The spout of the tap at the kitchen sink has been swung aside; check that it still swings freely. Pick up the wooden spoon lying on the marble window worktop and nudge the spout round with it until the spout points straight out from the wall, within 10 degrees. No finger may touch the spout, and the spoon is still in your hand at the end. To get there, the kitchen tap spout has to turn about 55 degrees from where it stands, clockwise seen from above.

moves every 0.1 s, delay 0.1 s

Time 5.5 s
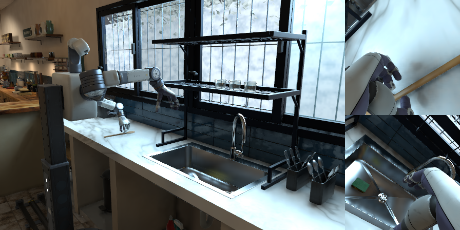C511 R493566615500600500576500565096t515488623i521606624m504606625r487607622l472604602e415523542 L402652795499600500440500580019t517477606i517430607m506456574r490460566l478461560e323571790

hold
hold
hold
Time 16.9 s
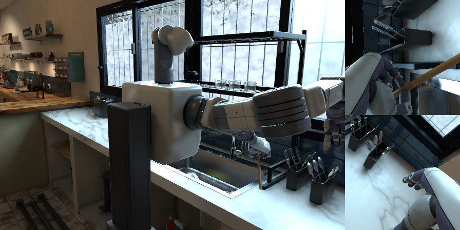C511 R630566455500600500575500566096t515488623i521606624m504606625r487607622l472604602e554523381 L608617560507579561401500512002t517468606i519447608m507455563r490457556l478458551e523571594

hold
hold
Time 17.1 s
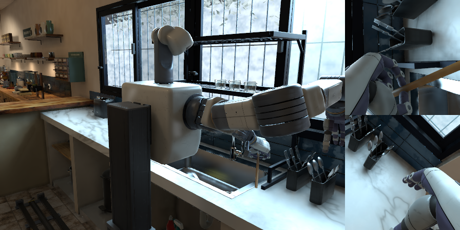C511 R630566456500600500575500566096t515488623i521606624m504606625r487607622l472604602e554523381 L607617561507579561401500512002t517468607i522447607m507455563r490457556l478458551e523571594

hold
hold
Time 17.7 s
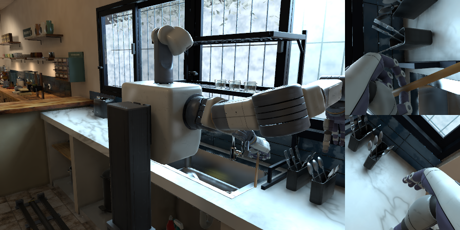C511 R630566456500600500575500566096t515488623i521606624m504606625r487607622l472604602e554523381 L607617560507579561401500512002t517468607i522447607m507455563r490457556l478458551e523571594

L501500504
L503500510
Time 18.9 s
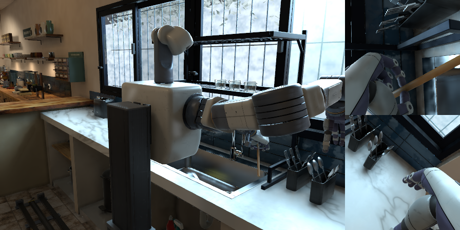C511 R630566455500600500575500566096t515488623i521606624m504606625r487607622l472604602e554523381 L618616592509579561401500514002t519469607i522447607m507455563r490457556l478458551e517567603

L485500518
L479499508500501500500
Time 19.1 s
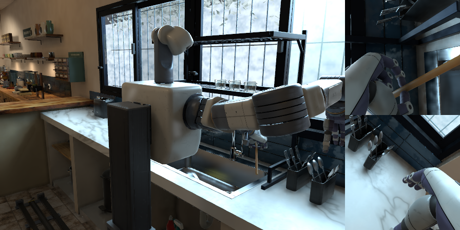C511 R630566456500600500575500566096t515488623i521606624m504606625r487607622l472604602e554523381 L616616597509579561401500514002t519469607i522447607m507455563r490457556l478458551e514567606

L476500502
L475500500500502500500
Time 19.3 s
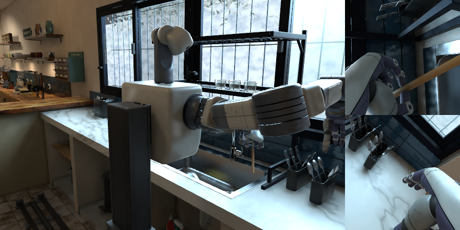C511 R630566456500600500575500566096t515488623i521606624m504606625r487607622l472604602e554523381 L610616599509579561401500515002t519469607i522447607m507455563r490457556l478458551e509567610

L475500499500503500500
L475500498500505500500e479497515
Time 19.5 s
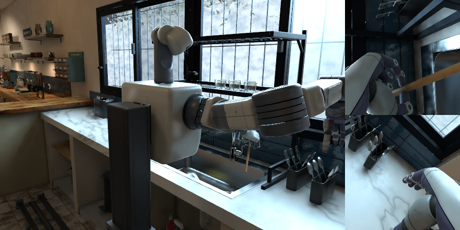C511 R630566455500600500575500566096t515488623i521606624m504606625r487607622l472604602e554523381 L606616598511579561401500517002t518468607i522447608m507455563r490457556l478458551e505568613

L475500499500505500500
L475500500500505500500
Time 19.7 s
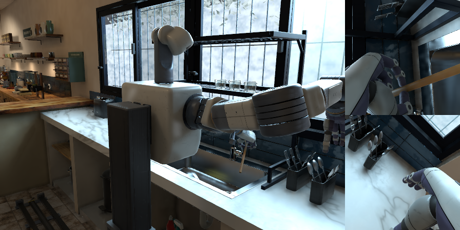C511 R630566455500600500575500566096t515488623i521606624m504606625r487607622l472604602e554523381 L602616598513579560402500520002t518468607i522447608m507455563r490457556l478458551e502567615

L475500501500505500500
L475500501500506501500
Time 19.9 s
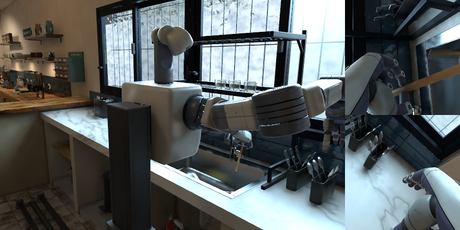C511 R630566455500600500575500566096t515488623i521606624m504606625r487607622l472604602e554523381 L597616598515579560403501523002t518468607i522447608m507455563r490457556l478458551e498567618

L475500503500506501500
L475500504500505500500
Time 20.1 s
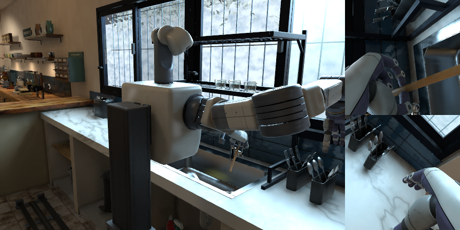C511 R630566455500600500575500566096t515488623i521606624m504606625r487607622l472604602e554523381 L592616599517579559404500527002t518468607i522447608m507455563r490457556l478458551e493567620

L475500506500505500500
L476500506499505500500
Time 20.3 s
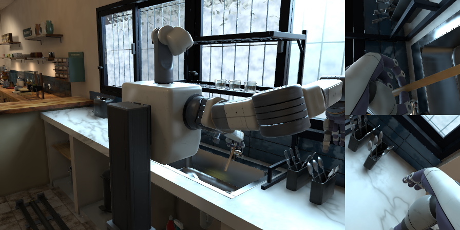C511 R630566455500600500575500566096t515488623i521606624m504606625r487607622l472604602e554523381 L588616600519578559405500531002t518468607i522447608m507455563r490457556l478458551e488566622

L476500508499505500500
L476500509500505500500e471492509
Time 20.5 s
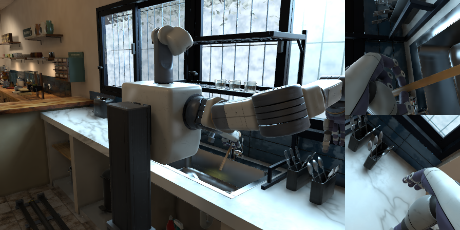C511 R630566455500600500575500566096t515488623i521606624m504606625r487607622l472604602e554523381 L583616601521579558406500534002t518468607i522447608m507455563r490457556l478458551e482565624

L477500510500505500500t503497498i499508495
L479500510500505500500
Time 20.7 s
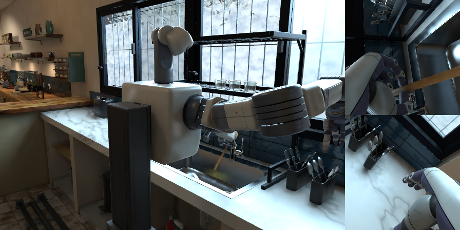C511 R630566456500600500575500566096t515488623i521606624m504606625r487607622l472604602e554523381 L578616603523579557407500538002t518468607i522447608m507455563r490457556l478458551e476564626

L481500511500505500500
L482500511500505500500
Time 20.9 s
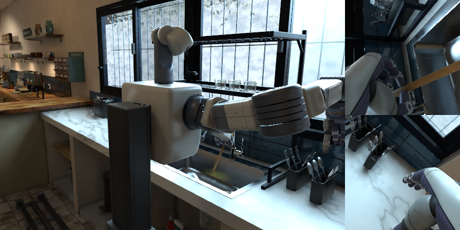C511 R630566455500600500575500566096t515488623i521606624m504606625r487607622l472604602e554523381 L574617605525579556409500541002t518468607i519447608m507455563r490457556l478458551e471563628

L484499511500504500500i501508495
L486499509500503500500
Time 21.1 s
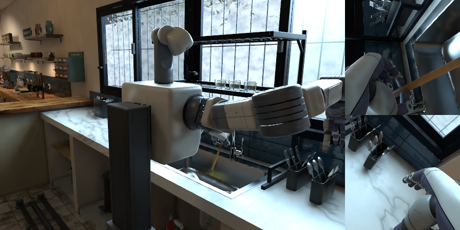C511 R630566455500600500575500566096t515488623i521606624m504606625r487607622l472604602e554523381 L570616608528579555410500545002t519468607i519446608m507455563r490457556l478458551e464561629

L489499507500503500500
L493500505
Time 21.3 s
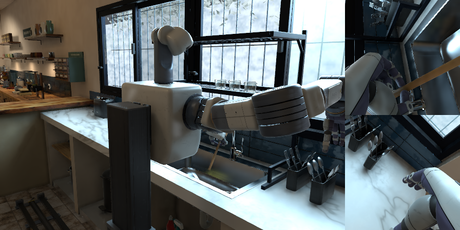C511 R630566456500600500575500566096t515488623i521606624m504606625r487607622l472604602e554523381 L569616609529579555411500546002t519468607i519446608m507455563r490457556l478458551e462560629

L497500503
hold
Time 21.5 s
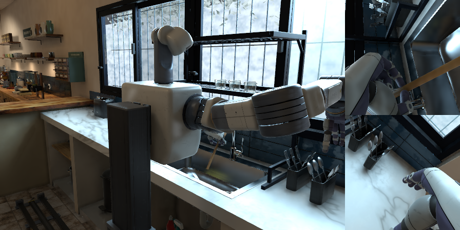C511 R630566455500600500575500566096t515488623i521606624m504606625r487607622l472604602e554523381 L567616610529579554412500547002t519468607i519446608m507455563r490457556l478458551e459559629

Lt500498499
hold
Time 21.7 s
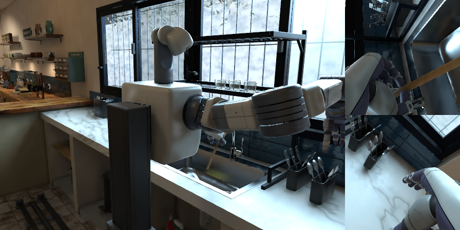C511 R630566455500600500575500566096t515488623i521606624m504606625r487607622l472604602e554523381 L567616610529579554412500547002t519468607i519446608m507455563r490457556l478458551e459559629

hold
L502500497
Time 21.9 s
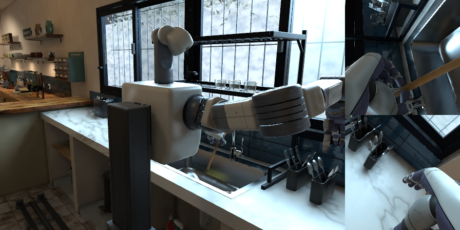C511 R630566455500600500575500566096t515488623i521606624m504606625r487607622l472604602e554523381 L567616610529579554412500547002t519468607i519446609m507455563r490457556l478458551e459559629

L506500493
L511500487
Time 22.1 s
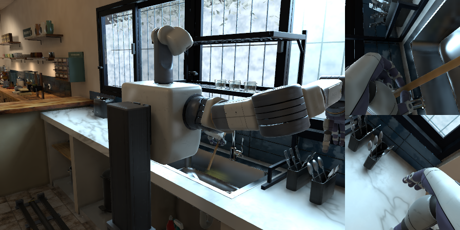C511 R630566456500600500575500566096t515488623i521606624m504606625r487607622l472604602e554523381 L568616609529579554412500547002t519468607i519446609m507455563r490457556l478458551e460560629

L514500481
L509500471e520505498
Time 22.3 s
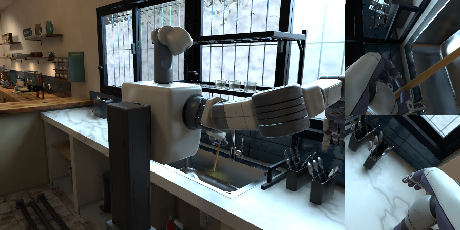C511 R630566456500600500575500566096t515488623i521606624m504606625r487607622l472604602e554523381 L571617605529579554412500547002t520468608i519447608m507455563r490457556l478458551e464561629

L500499463t498498498
L491499460
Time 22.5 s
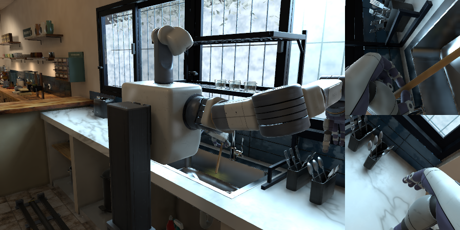C511 R630566456500600500575500566096t515488623i521606624m504606625r487607622l472604602e554523381 L572617601529579554412500547002t520468608i519447608m507455563r490457556l478458551e466562628

L486500463
L488500473
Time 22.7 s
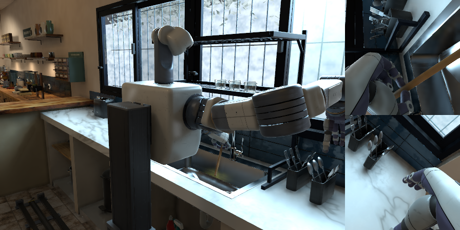C511 R630566455500600500575500566096t515488623i521606624m504606625r487607622l472604602e554523381 L569616591529579554412500547002t520468607i519447608m507455563r490457556l478458551e470565627

L492500482
L496500492
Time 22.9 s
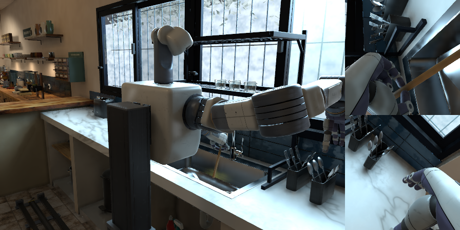C511 R629566455500600500575500566096t515488623i521606624m504606625r487607622l472604602e554523381 L567616588529579555412500547002t520468607i519447608m507455563r490457556l478458551e470566627

hold
L500500500
